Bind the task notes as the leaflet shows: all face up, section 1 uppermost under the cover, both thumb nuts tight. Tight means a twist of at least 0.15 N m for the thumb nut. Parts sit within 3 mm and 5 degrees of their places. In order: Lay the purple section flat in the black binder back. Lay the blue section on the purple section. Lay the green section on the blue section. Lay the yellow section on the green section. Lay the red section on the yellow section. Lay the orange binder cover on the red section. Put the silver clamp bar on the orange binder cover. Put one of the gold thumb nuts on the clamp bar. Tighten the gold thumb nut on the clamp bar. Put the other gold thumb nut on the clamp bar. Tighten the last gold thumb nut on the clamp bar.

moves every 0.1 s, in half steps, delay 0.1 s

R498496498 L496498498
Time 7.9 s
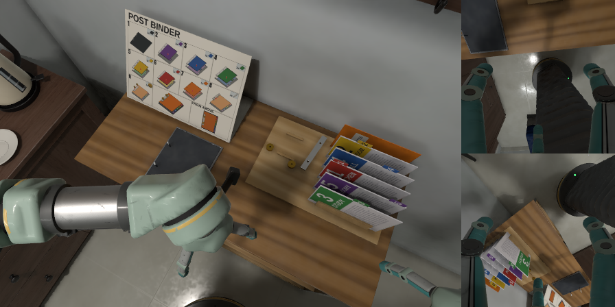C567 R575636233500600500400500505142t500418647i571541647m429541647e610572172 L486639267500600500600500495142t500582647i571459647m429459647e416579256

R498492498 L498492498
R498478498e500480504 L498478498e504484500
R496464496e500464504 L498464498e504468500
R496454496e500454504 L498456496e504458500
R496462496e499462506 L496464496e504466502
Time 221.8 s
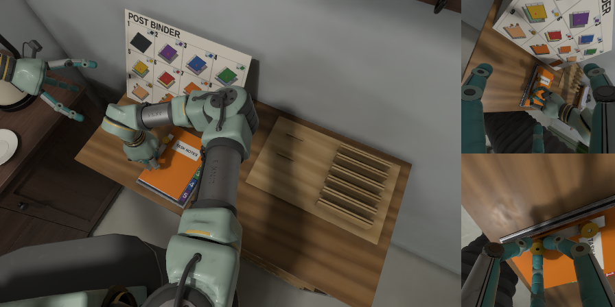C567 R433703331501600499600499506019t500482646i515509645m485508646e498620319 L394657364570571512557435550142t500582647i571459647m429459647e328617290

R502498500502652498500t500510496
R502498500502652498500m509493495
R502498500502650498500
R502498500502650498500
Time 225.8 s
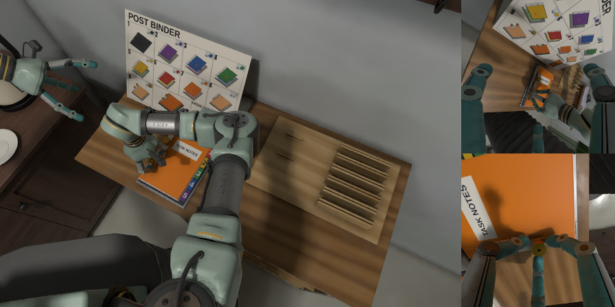C567 R434703331501600500410501457032t500475647i521512646m479512646e500632314 L394657364570571512557435550142t500582647i571459647m429459647e328617290

R502496498498350502500
R502496496498350502500
R500496496498350500500
R500496496498350500500
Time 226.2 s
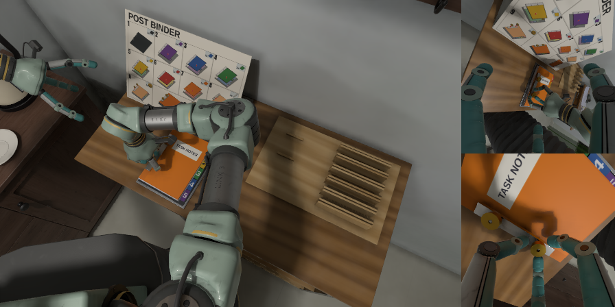C567 R434703331501600499469500405033t500475647i521512646m479512646e500625317 L394657364570571512557435550142t500582647i571459647m429459647e328617290

R500498498500350500500
R502498498498350502500
R502498498498350502500
R502496498498352502500
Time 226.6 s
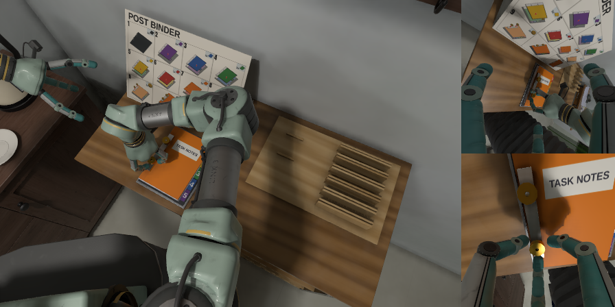C567 R434703331501600500548499412033t500475647i521512646m479512646e498619319 L394657364570571512557435550142t500582647i571459647m429459647e328617290

R502496498498352502500
R500496498498350502500
R500498498500350500500
R500498498500350502500
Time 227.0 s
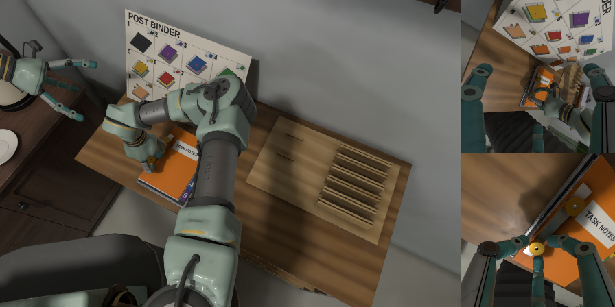C567 R434703331501600499596499474033t500475647i521512646m479512646e496613320 L394657364570571512557435550142t500582647i571459647m429459647e328617290

R502498496500350500500
R502496498498350502500
R502496496498350500500
R502496498498350500500
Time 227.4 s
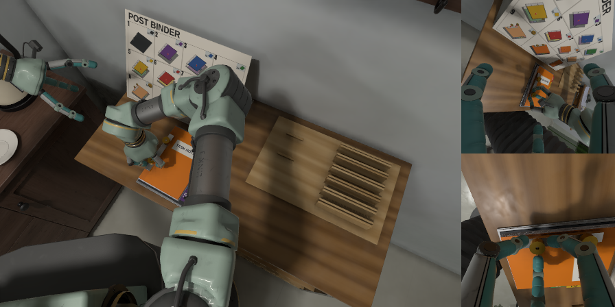C567 R434703331501600500590499543033t500475647i521512646m479512646e493607322 L394657364570571512557435550142t500582647i571459647m429459647e328617290

R502498498498350500500
R500498498498350500500
R500498498498350502500
R500496498498350502500
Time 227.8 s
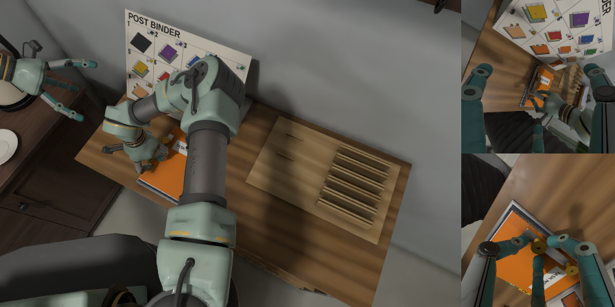C567 R434703331501600500521500598033t500475647i521512646m479512646e490602322 L394657364570571512557435550142t500582647i571459647m429459647e328617290

R502498498498350502500
R502496498498358500500
R502498496500396500500
R502496498500438500500
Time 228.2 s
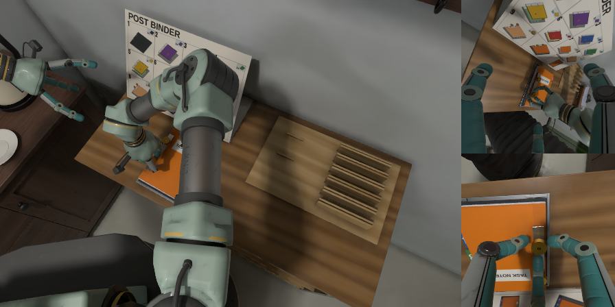C567 R434703331501600499444501583033t500475647i521512646m479512646e487599322 L394657364570571512557435550142t500582647i571459647m429459647e328617290

hold
hold
hold
hold
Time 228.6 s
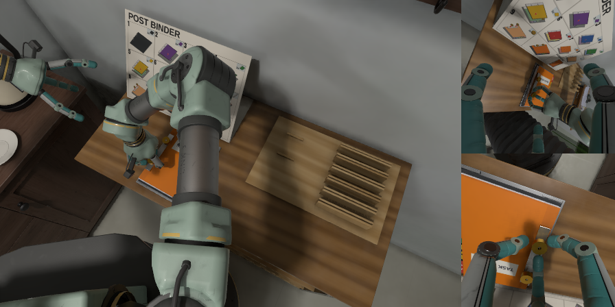C567 R434702331501600500424501565033t500475647i521512646m479512646e486597322 L394657364570571512557435550142t500582647i571459647m429459647e328617290

R500498496t500505500i497498501m503498501
Rt500506500
Rt500506499i496497500m504498500
Rt500503499i497498499m503498499
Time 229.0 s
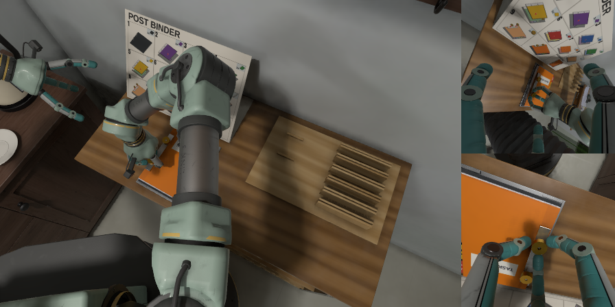C567 R434703331501600500424501565026t500480647i519511647m482511647e486597322 L394657364570571512557435550142t500582647i571459647m429459647e328617290

Rt500507497i491495496m509495496
R502498498t500510496i486492493m513492493
Rt500506498i491495496m508495496
Rm507496497
R502496498500508500500t500504498i492495496m506497497
R502498498500546500500i493496496
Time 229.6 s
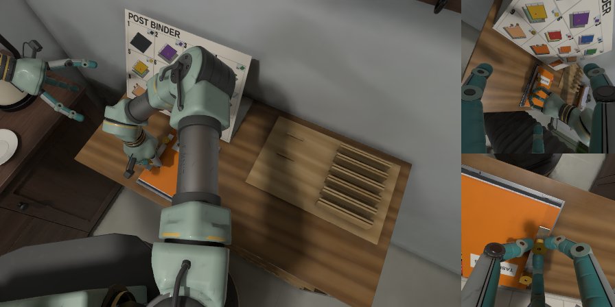C567 R434703331501600499424501565019t500484646i516510646m485508646e486598322 L394657364570571512557435550142t500582647i571459647m429459647e328617290

R502498498502590500500i493496497m506498498
R502498498502624500500t500504499m505498498
R502496498502640500500m505497498
R502498498502646500500t500505498i491496496m506496497
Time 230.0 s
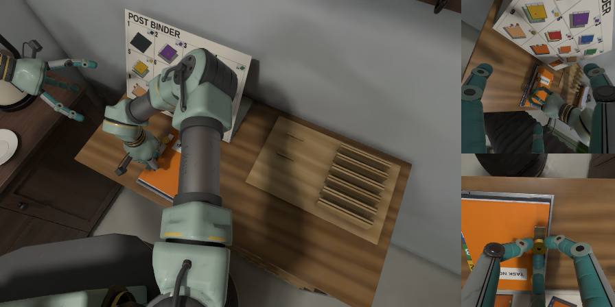C567 R434703331501600499452501588020t500483646i517509646m485509646e487599322 L394657364570571512557435550142t500582647i571459647m429459647e328617290

R502498498502650498500t500506497
R502498498502650498500i490497496
R502498498502652498500
R502496498502650500500
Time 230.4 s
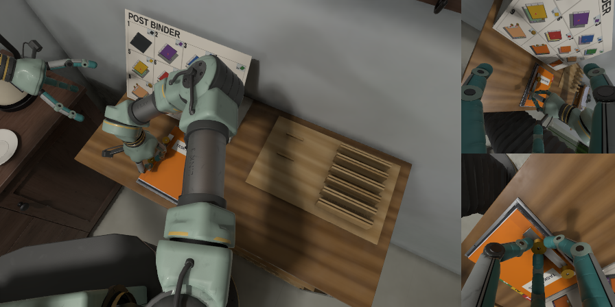C567 R433703331501600499529500596019t500483646i517509646m485508646e490603322 L394657364570571512557435550142t500582647i571459647m429459647e328617290

R504496500502650500500
R504498500502650500500t500507497m507497497
R504498500502652498500
R504498498502652498500
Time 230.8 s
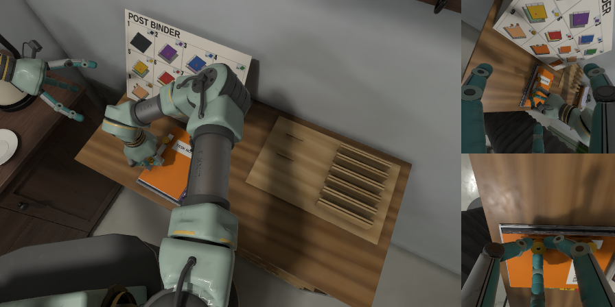C567 R433703331501600499589500545019t500483646i516509646m485508646e493608321 L394657364570571512557435550142t500582647i571459647m429459647e328617290

R504496498502650498500
R504496498502650498500
R506496499502650498500
R506498499502652498500
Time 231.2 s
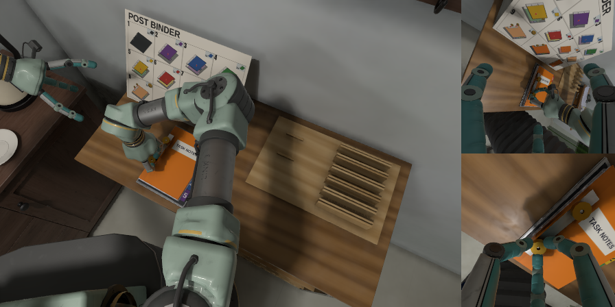C567 R433703331501600499594499466019t500483646i516509646m485508646e496613320 L394657364570571512557435550142t500582647i571459647m429459647e328617290

R506498499502650498500
R506498499502650498500
R506498497502650498500t500506497i493496496
R506498497502652498500
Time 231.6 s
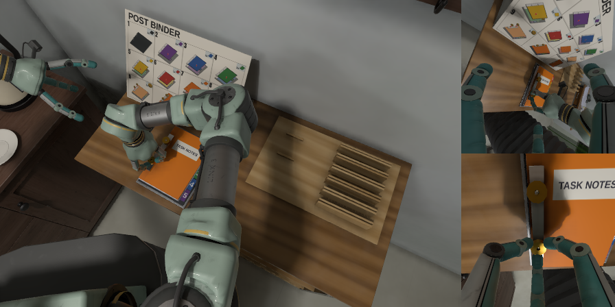C567 R433703331501600499549499413019t500483646i515509646m484508646e498619319 L394657364570571512557435550142t500582647i571459647m429459647e328617290

R504496496502652500500
R504496496502650500500
R504496496502650500500t500507497i492495496m510496495
R504496496500650498500i491494495m510495495
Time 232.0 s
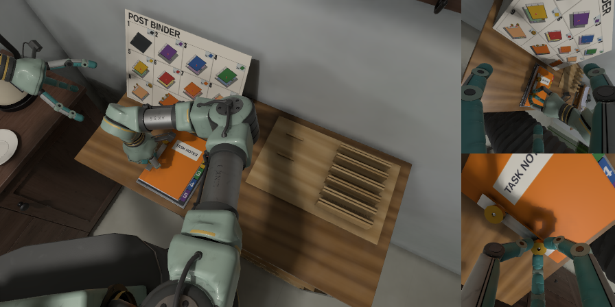C567 R433703331501600500461500408019t500483645i516509646m484508646e500626317 L394657364570571512557435550142t500582647i571459647m429459647e328617290

R504496496500650498500t500507497i490494495m510495495
R502496496500650498500
R502496496502650500500
R502496496502650500500
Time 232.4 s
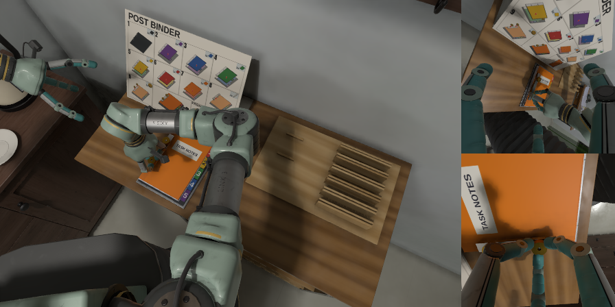C567 R434703331501600499407501465019t500484645i516510646m485509646e501633314 L394657364570571512557435550142t500582647i571459647m429459647e328617290

R502496496502644500500
R502496498502606498500
hold
hold
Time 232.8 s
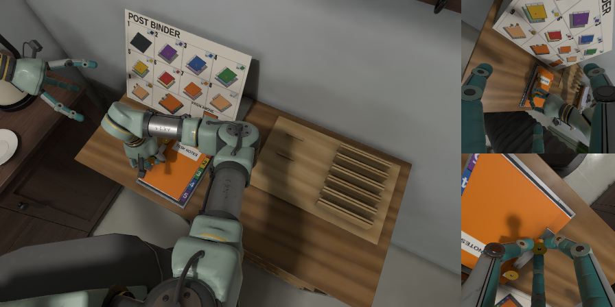C567 R434703331501600499408501539019t500484645i517509646m485509646e501640311 L394657364570571512557435550142t500582647i571459647m429459647e328617290

R500496498500508500500i490495495m508495496
hold
hold
Rt500505498i492497496m506496497
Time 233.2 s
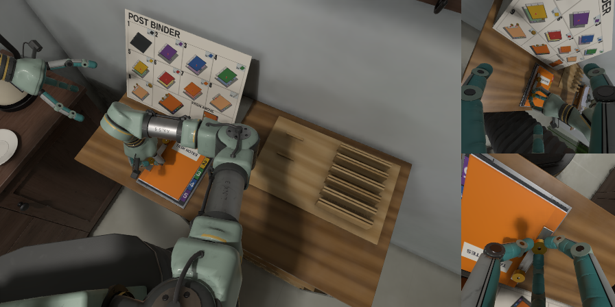C567 R434703331501600499413502549019t500484645i517509646m486509646e500641310 L394657364570571512557435550142t500582647i571459647m429459647e328617290

Rt500502499i497499499m502499499
Rt500499500i501500500m499500500
Rt500498500i502501500m498501500
Rt500497500i503502500m497502500
Rt500497500i503502500m497502500
Rt500497500i502501500m497502500
Rt500497500i501501500m497501500
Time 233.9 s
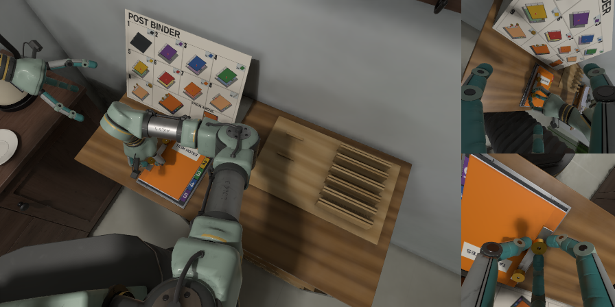C567 R434703331501600499413501549028t500479646i521511646m482511646e500641310 L394657364570571512557435550142t500582647i571459647m429459647e328617290

Rt500497500
Rm498501501
R502498498500492500500t500498501
R502498498500456500500
R502498498500412500500
R502496498500376502500
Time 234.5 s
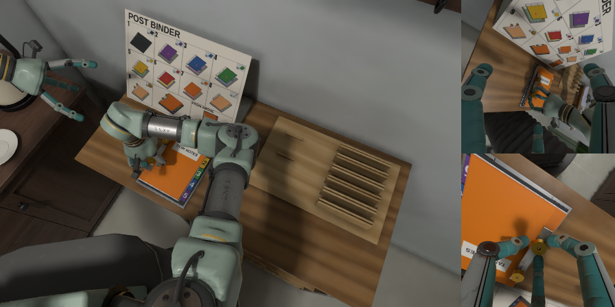C567 R434703331501600499410501544033t500475647i521512646m479512647e500640311 L394657364570571512557435550142t500582647i571459647m429459647e328617290

R500498498498358502500
R502498498498352502500
R502498498498352500500
R502498498498352500500
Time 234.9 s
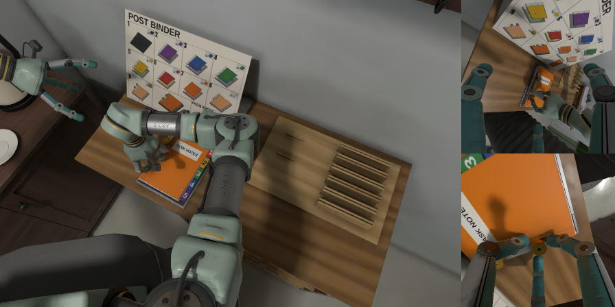C567 R434703331501600500401501486033t500475647i521512646m479512647e501634314 L394657364570571512557435550142t500582647i571459647m429459647e328617290

R500496498498352500500
R500496498498350502500
R500496498498350502500
R502498496498350502500
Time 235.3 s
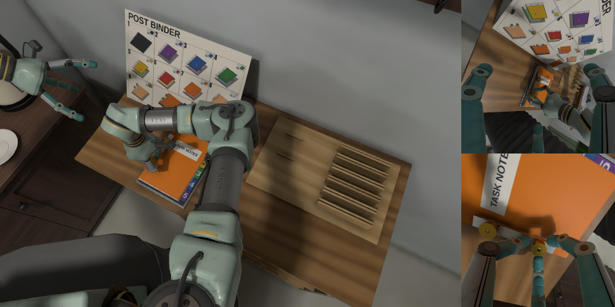C567 R434703331501600499450500413033t500475647i521512646m479512647e500627316 L394657364570571512557435550142t500582647i571459647m429459647e328617290

R502498496500350502500
R502498496500350502500
R500496498500350502500
R500496498498350500500
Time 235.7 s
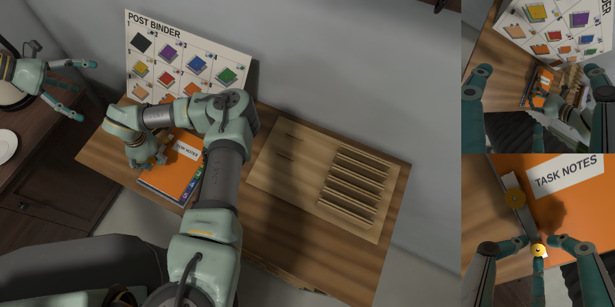C567 R434703331501600500529499404033t500475647i521512646m479512647e499620319 L394657364570571512557435550142t500582647i571459647m429459647e328617290

R502496498498350500500
R502496498498350500500
R502498498498350500500
R500498498498350502500
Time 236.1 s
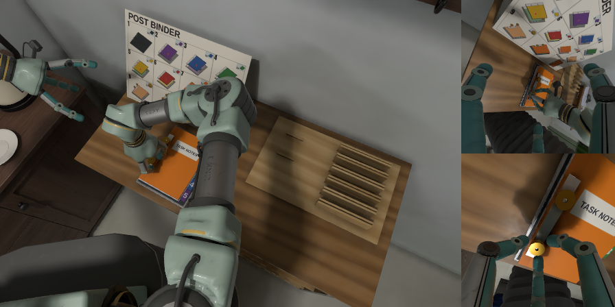C567 R434703331501600499589499455033t500475647i521512646m479512647e496614320 L394657364570571512557435550142t500582647i571459647m429459647e328617290

R502498498498350502500
R502496498498350502500
R502496498500350502500
R500496498500350502500
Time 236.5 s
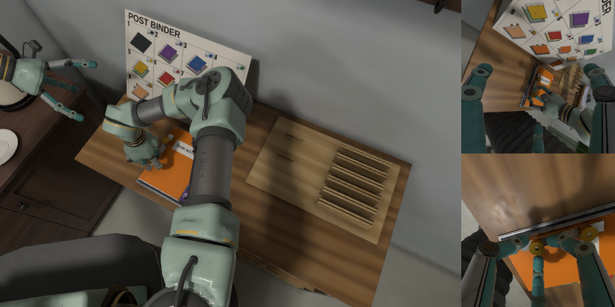C567 R434703331501600499594499534033t500475647i521512646m479512647e493608321 L394657364570571512557435550142t500582647i571459647m429459647e328617290

R500498498498350502500
R500498498498350500500
R502498498498350500500
R502496498500350500500
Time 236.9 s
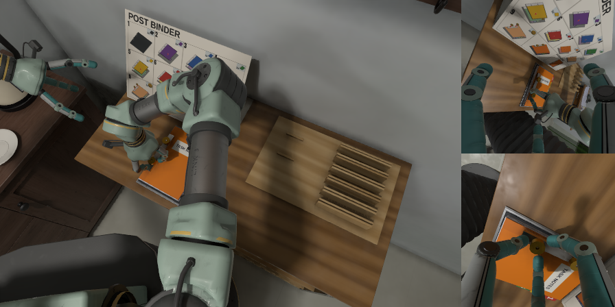C567 R434703331501600499540500592033t500475647i521512646m479512647e490603322 L394657364570571512557435550142t500582647i571459647m429459647e328617290

R502496496498350502500
R502498496498350502500
R500498496498358500500
R502498498500396500500
